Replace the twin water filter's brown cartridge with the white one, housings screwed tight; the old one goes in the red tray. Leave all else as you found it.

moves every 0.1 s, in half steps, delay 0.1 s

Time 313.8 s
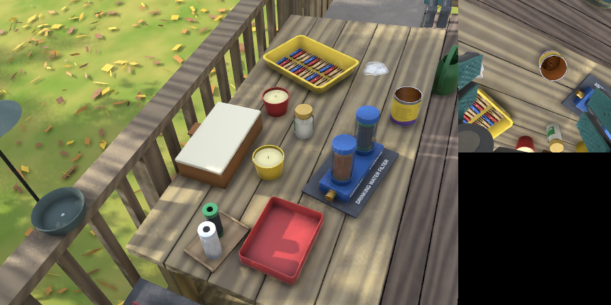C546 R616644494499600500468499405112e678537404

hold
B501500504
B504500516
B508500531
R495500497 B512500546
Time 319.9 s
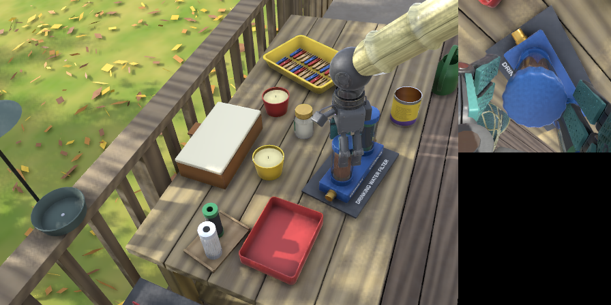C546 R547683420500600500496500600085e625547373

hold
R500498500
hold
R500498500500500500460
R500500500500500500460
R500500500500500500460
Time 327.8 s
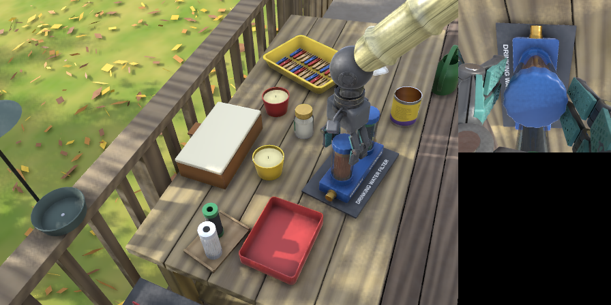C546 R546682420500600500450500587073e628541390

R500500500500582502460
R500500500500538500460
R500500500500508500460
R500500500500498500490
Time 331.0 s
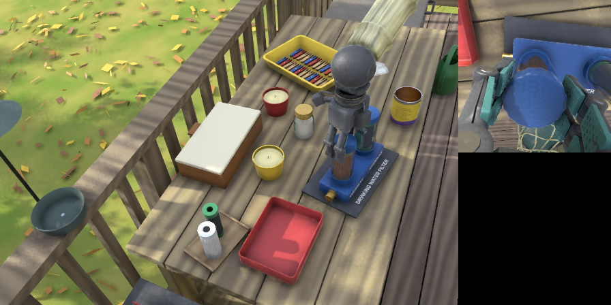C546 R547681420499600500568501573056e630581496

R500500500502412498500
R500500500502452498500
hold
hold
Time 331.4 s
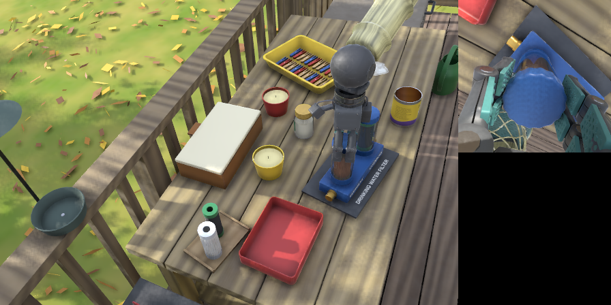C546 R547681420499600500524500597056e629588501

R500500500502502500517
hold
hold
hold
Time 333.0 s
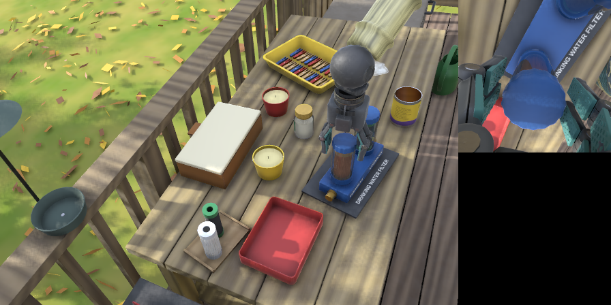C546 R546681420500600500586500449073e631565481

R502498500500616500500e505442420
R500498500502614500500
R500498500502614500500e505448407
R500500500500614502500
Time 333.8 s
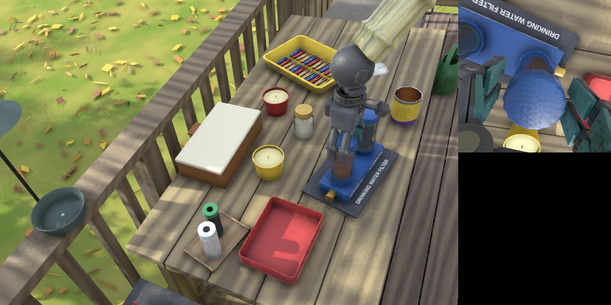C546 R547681420500600500437500423073e633543442

R500500500502614500500
R500500500502614500500e495488395
R500500500500612502500
R502500500500612502500
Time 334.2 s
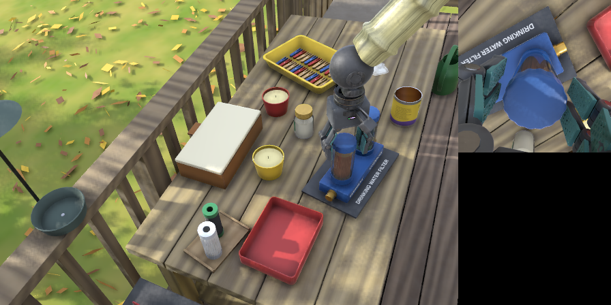C546 R546681420500600500400500497073e631539419

R502498500500614500500e490504392
R500498498500614500500
R500500500500614500500e487516397
R500500500502614500500
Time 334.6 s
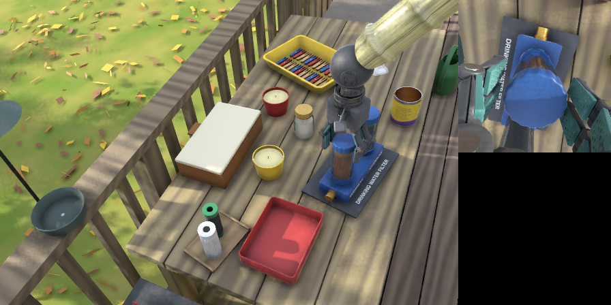C546 R546681420500600500433500574073e629540397

R500500500502612500460e487528399
R500500498500584502460
R502500500500538500460
R502500502500508500460
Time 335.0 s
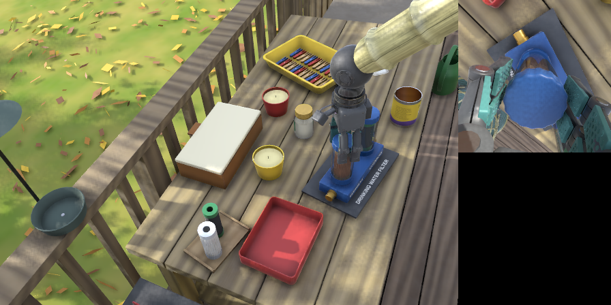C546 R546681420500600500493500600061e627545377

R502500500500498500490
R502500500500468500490
R502500500500422498490
R502500500500392498500
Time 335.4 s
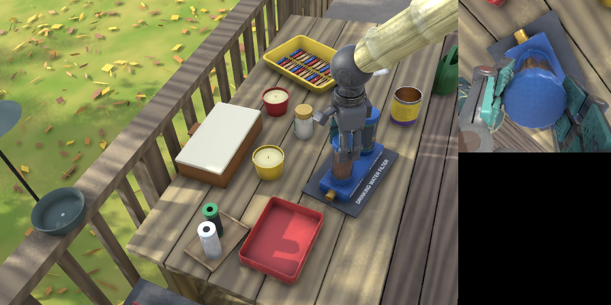C546 R546681420499600500481500598057e627544378

R502500500500384498500e514474609
R502500500500382498500
R502500500498382498500
R502500500498382498500e511490622
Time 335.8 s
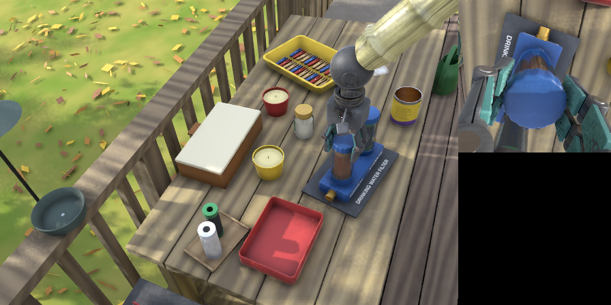C546 R546681420500600502414499551057e630539397

R502500500498384498500
R502500500497382496500
R502500500497384496500
R502500500497384496500e505520623
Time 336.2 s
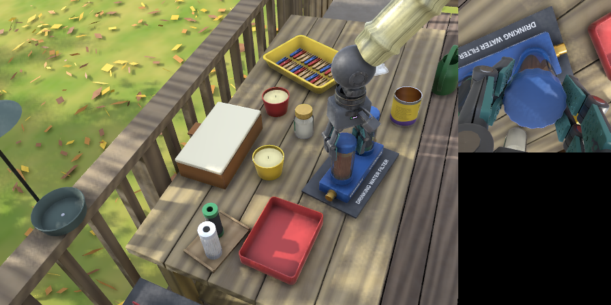C546 R546681420499600501405499468057e632538420

R502500500499384496500
R502500500499382496500e500534620
R502500500500382498500
R502500500500382498500e499546612
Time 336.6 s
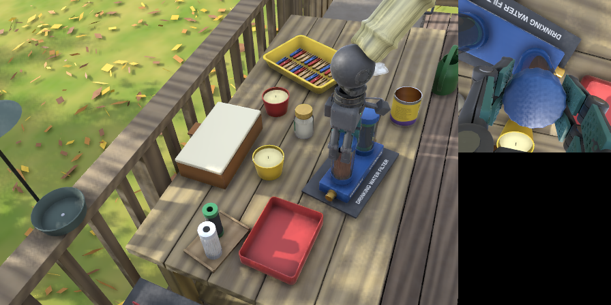C546 R546681420499600500462500408057e633543444

R502500500500382498500
R502500500500384498500e495558607
R502500500500384498500
R502500500500384498500
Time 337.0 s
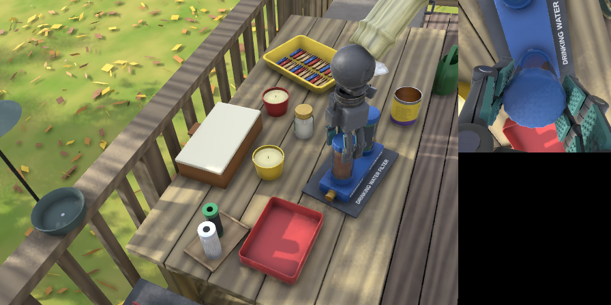C546 R546681420499600501545501411057e633553466

R502500500498384498500e494568587
R502500500498384498500
R502498500499382496500e492570575
R500498500499384496500
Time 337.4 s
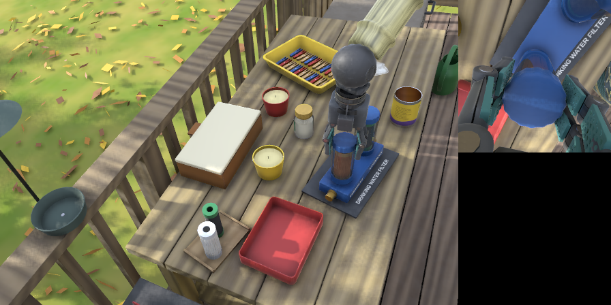C546 R547681420499600501597501475057e632565482

R500496500499386496500
R500496500499388496500e491558549
R500496500499390496500
R500494500500390498500e490550534
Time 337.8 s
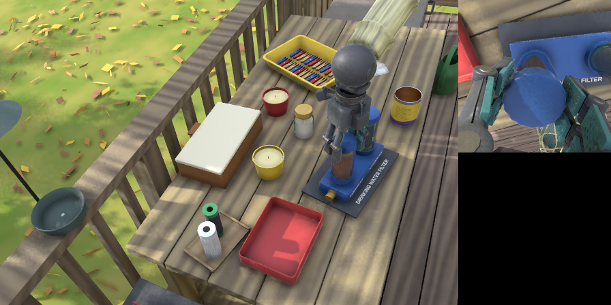C546 R547680420499600500583501556057e630578494

R500494500502392498500
R500494500502408500500e494536521
R500494500502450500500
R500496500500484500500
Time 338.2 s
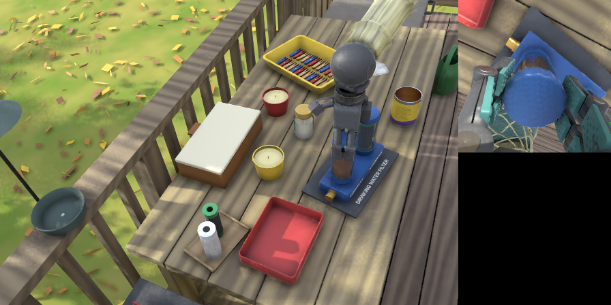C546 R547680420500600500526500597057e629587501

hold
R502498498
hold
hold
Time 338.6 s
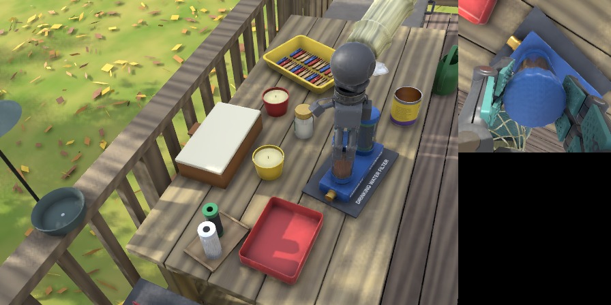C546 R547680420500600500524500597057e629588501

R502498498
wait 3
R500472500
R500446498
R502418498
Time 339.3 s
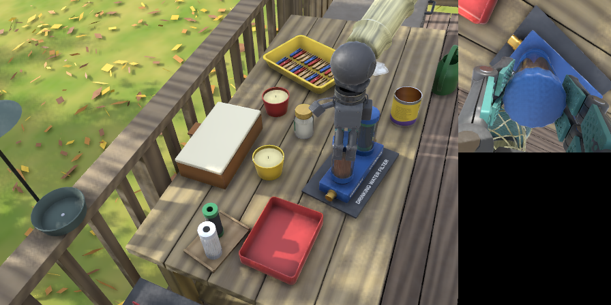C546 R547678420500600500524500597057e630588501

R502402498e524474496
R500396498e521474494
R499404496e516472489
R500428480e504470479
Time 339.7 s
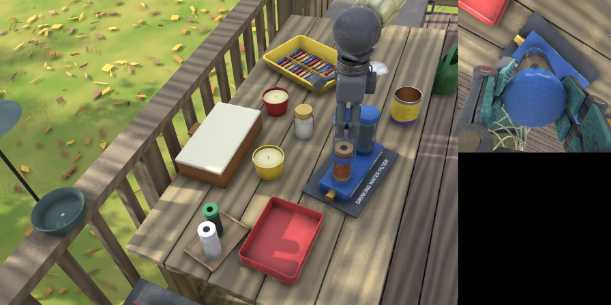C546 R547658420499600500524501597057e634582501

R498456458e488470468
R495492432502500500500e469470453
R494520412
R495542407
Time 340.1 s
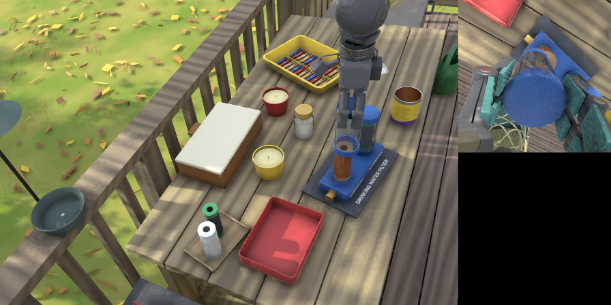C546 R546648412500600500524500597057e632576494

R496554411
R497566419
R497576429
R497584442e446514459
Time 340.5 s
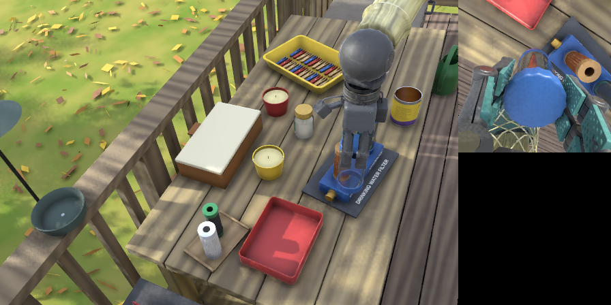C546 R545660393500600501524499597057e621571480

R499592451
R498598466
R500594478
R502578489
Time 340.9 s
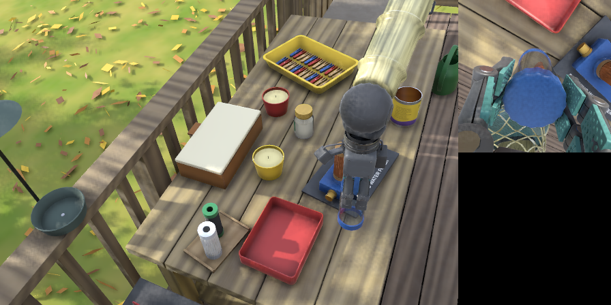C546 R544676383500600501524499597057e609574471

R502560500
R500538502e486520503
R500524500e491516504
R500510500e496506501
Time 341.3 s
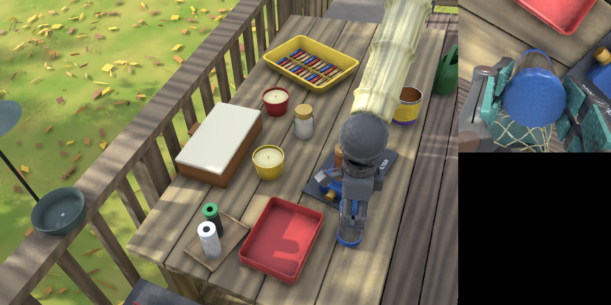C546 R544693381500600501524500597057e604578468

Re498500500
hold
hold
R500504498500500500522
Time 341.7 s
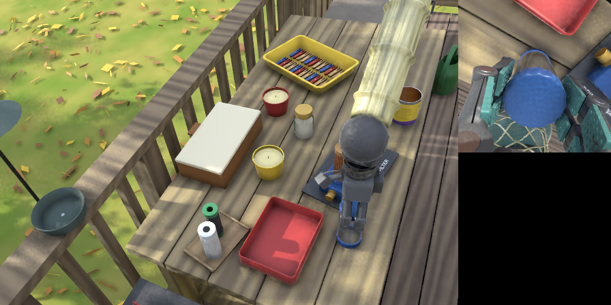C546 R544694381500600501524500597057e604579468

hold
hold
hold
hold
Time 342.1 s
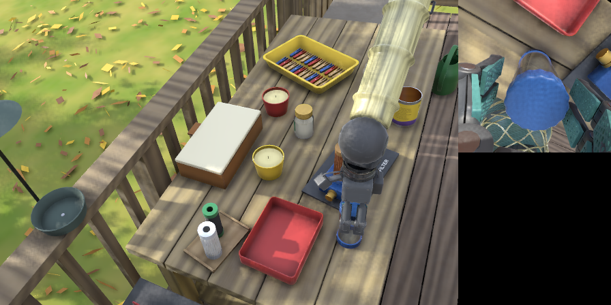C546 R544694381500600501524499597079e603579468

hold
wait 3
R500500502
hold
hold
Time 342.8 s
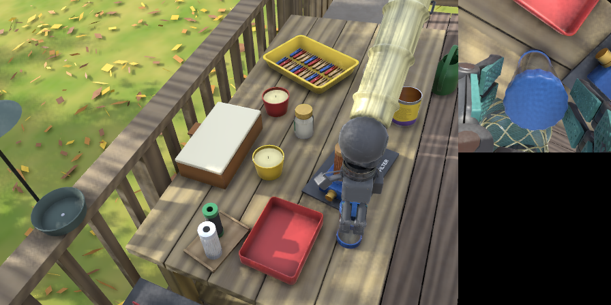C546 R544694381500600501524500597079e603579468

hold
R500472500500502500500
R500444500500506500500
R501424506500510500500
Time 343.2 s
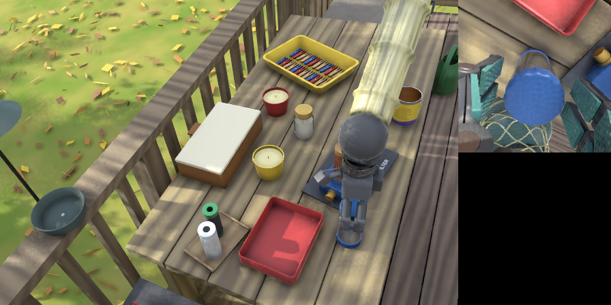C546 R544691381500600500525500597079e604578468

R503422516500512500500
R503430548500512500500e549490546
R503442581500514500500e558504571
R503456605500514500500
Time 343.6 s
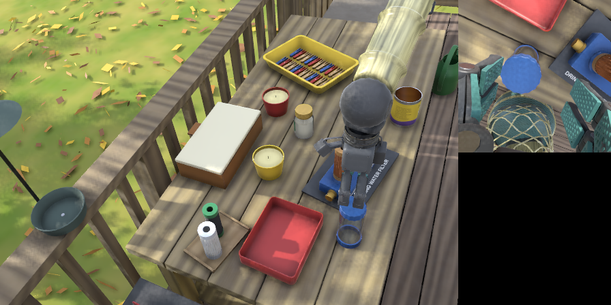C546 R545675388499600500533500594079e613573474

R505466615500512500500
R506480611502512498500
R507496601502512498500e549530564
R503516569502510500500
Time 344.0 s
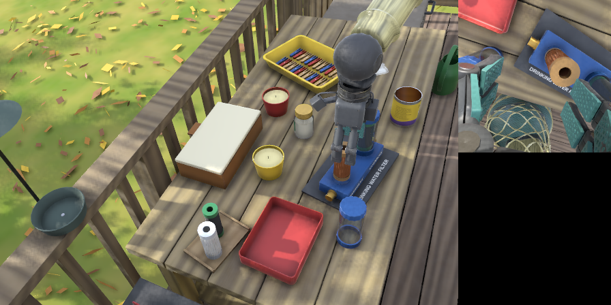C546 R546669412500600499542501591079e627577491

R501526540502508500500
R501518516
hold
hold
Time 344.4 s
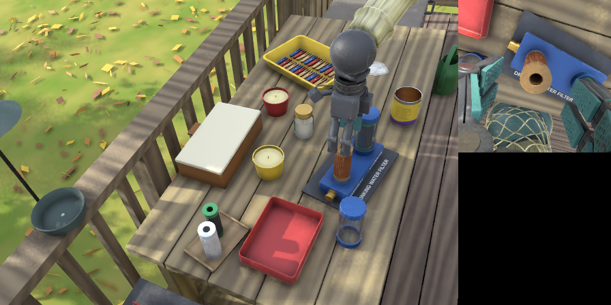C546 R546673420500600500547500588079e631581498

R500500498
hold
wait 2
R500500498
hold
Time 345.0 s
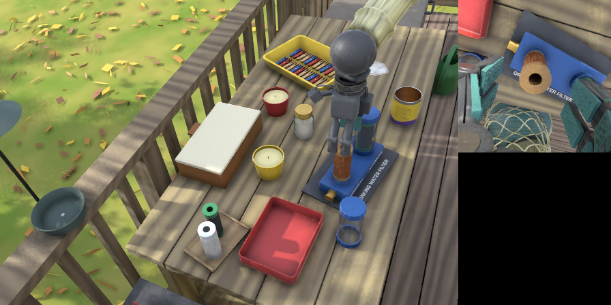C546 R546673420500600500547500589079e631581498

hold
hold
R502516500500500500485
R502534502
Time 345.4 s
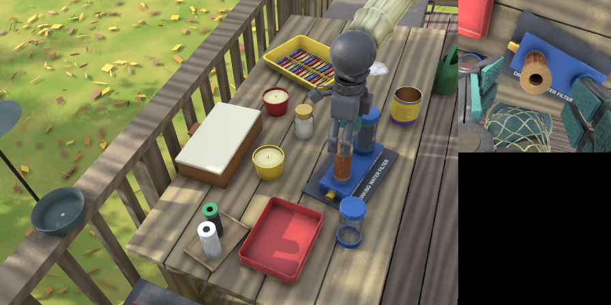C546 R546673420500600500546500589079e631581497

R502548502
R502552500
R502546500e484516503
R500532498e489514504
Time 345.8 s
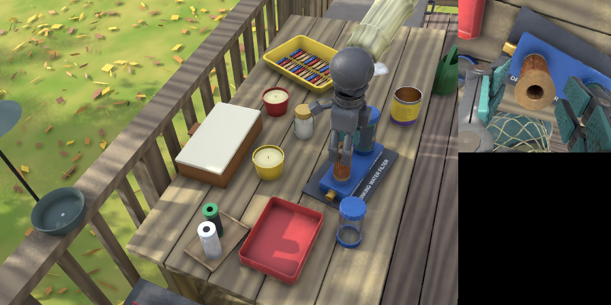C546 R547683420500600500546500589064e628583497

R500516500
hold
R500498498
hold
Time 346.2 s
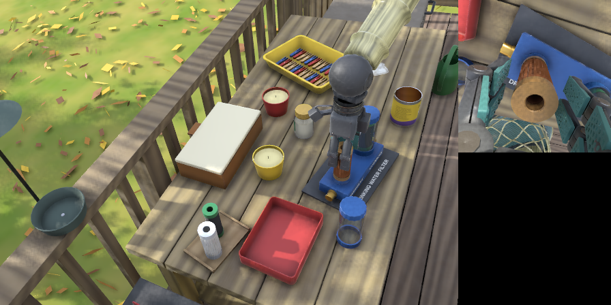C546 R547687420500600500547500589064e627585498

R500500500500500500460
R502500500500500500460
R502498500500500500460
R500498498500500502460
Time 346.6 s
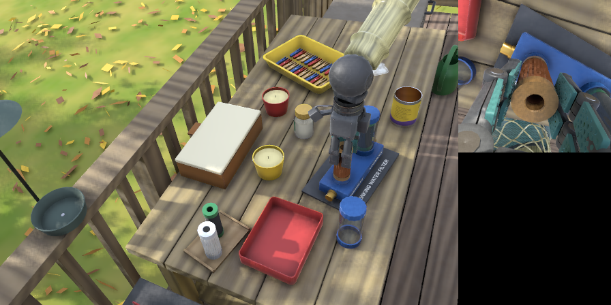C546 R547687420500600500547500589040e627585498

R500498498500500500490
R500498498500500500490
R500498498500500500490
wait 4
R500494498500544502500
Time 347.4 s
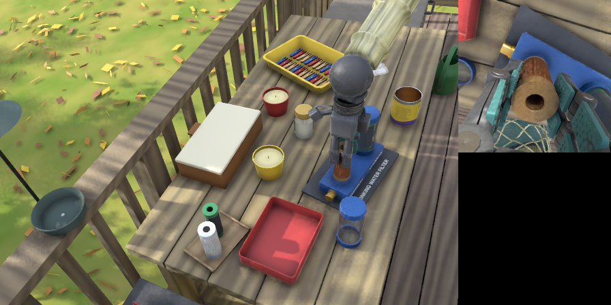C546 R547687420500600500547500588040e627585498

R500490498500590502500e509460474
R502486498500610500500e510452466
R502486498500612500500e511446461
R500484500500614502500e512442455
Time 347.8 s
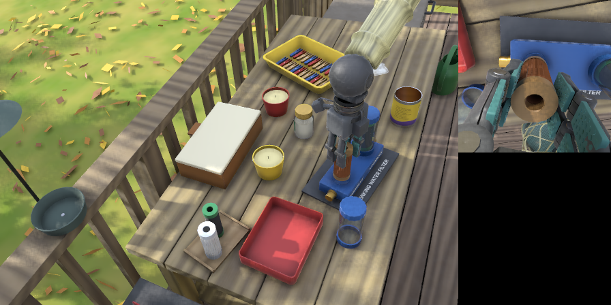C546 R546686420500600500585500553039e628579493

R502484498500616502500e512438447
R502484498500614500500e511436439
R502484498500614500500e512436433
R502484500500614500500e511438429
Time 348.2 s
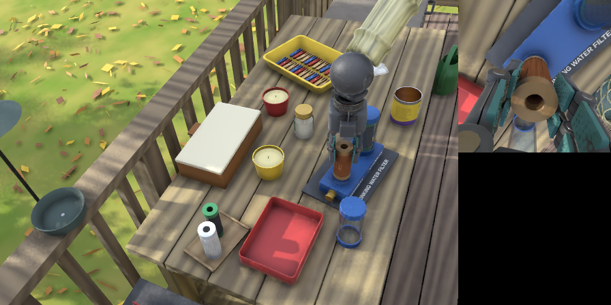C546 R546685420500600500596500471039e630566482

R502484500502614500500e512438421
R502484500502614500500e511442415
R502484498502614500500
R502484500500614502500
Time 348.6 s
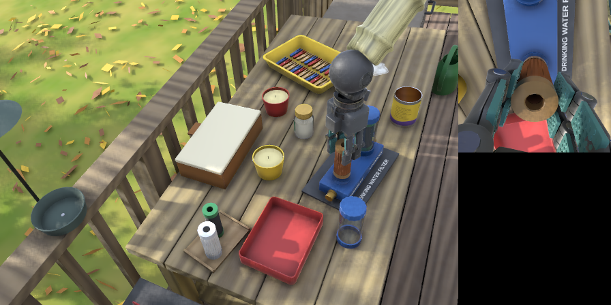C546 R546684420500600500551500414039e631554465

R502484500500612502500e508452401
R502484500500614500500e506458401
R500484498502614500500e505464393
R502484498502614500500e504470391
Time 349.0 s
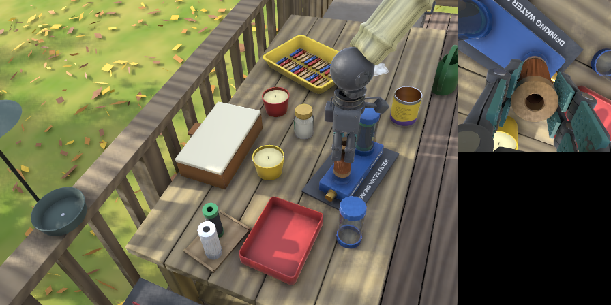C546 R547683420500600499459499409039e632544444

R502484500502614500500e504474391
R502486500500614500500e502480392
R502486500502614500500e500488392
R502486500502614500500
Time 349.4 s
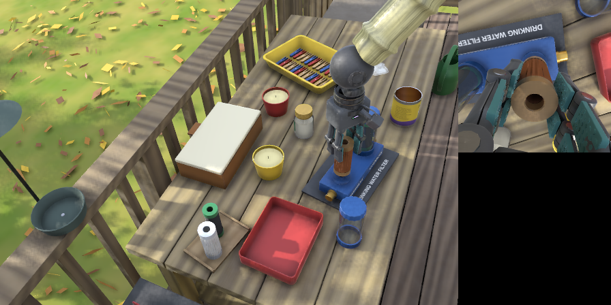C546 R546681420500600499405500470039e632539422

R502486500502614500500
R502488500502612500500
R502490500502612500500e494512391
R502494500500612500500e491520398
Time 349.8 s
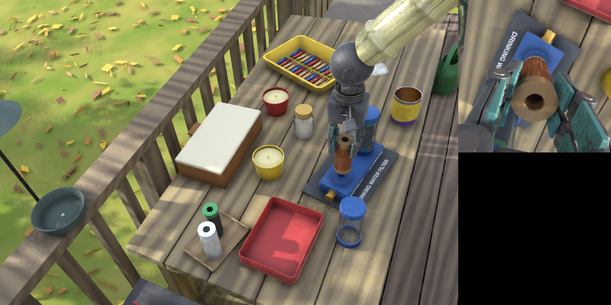C546 R547679420500600500415500553039e631539398

R502496500500608500500
R500496498502570500500e494518434
R500496500502526500500
hold
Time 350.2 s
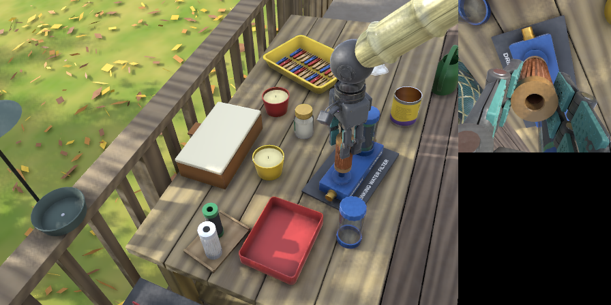C546 R546678419500600500471500596039e629543379

hold
R499476496500494500500
R492454491500486500500
R473452475500480500500
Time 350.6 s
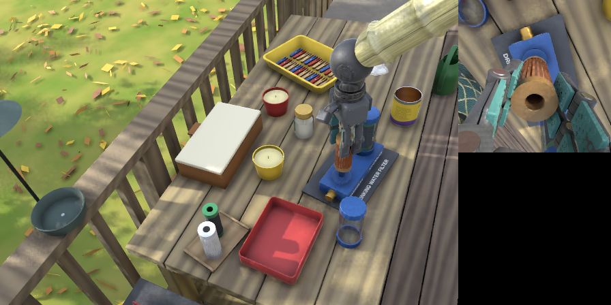C546 R546677420500600500471500596039e630542379

R448466453500474500500
R427486434500472500500
R417500426500472500500
R412514421500472500500
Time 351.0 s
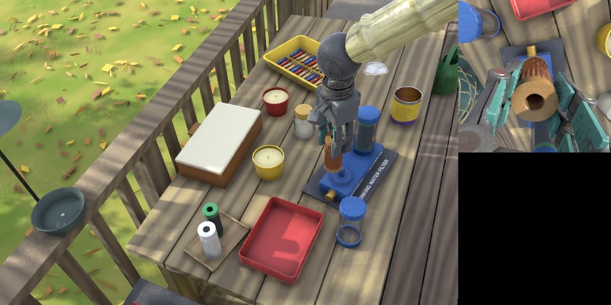C546 R539669413500600500457500590039e629543377

R410524419498470502500
R412532421498470502500
R419538426498472502500
R424550433498472502500
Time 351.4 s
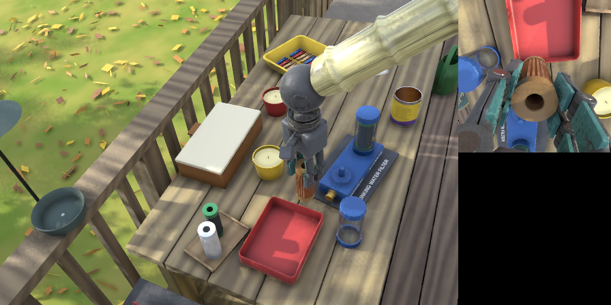C546 R520673396500600500438500579039e617552373

R434560441498472502500e438550504
R459572465500478500500e447544508
R483580485500484502500e457538508
R497570494498490502500e471528507
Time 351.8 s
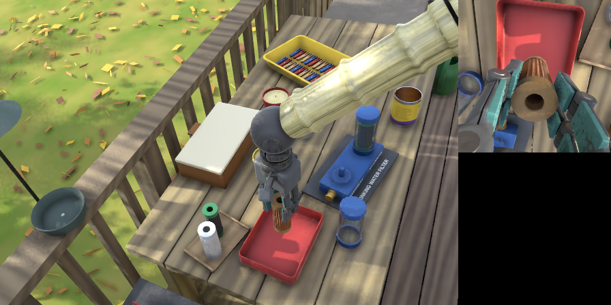C546 R505684382500600500424500565039e604563373

R500554500
R502536502
R502524502
hold
